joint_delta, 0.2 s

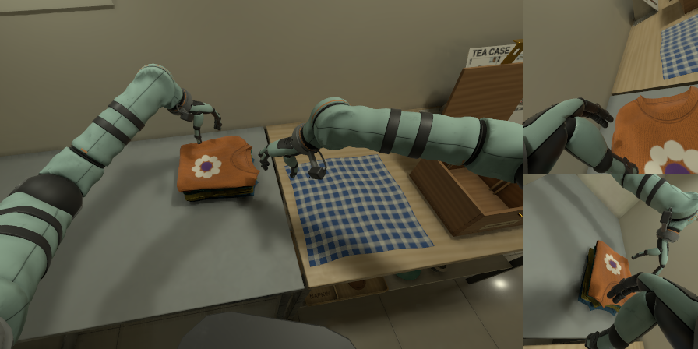R joints 83 40 -79 96 93 -52 13, 490 26 155, 9 -2 -100, 28 96 0, 57, tips 13 4 104, 18 73 105, 4 75 105. L joints 51 44 -26 80 86 -87 27, 602 238 153, -10 -5 -99, -89 44 7, 64, tips 13 0 105, 17 -77 105, 4 -77 105. Torso joints 275. Base. Head 8 46. Camera 121 12 597, 62 10 -78, 14 -99 -1

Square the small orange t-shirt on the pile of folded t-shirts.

R497447510437539499387487t500507500i500493500m500493500 L459510510536517519404494t500499499i500504500m500505500 B500500500 E500500
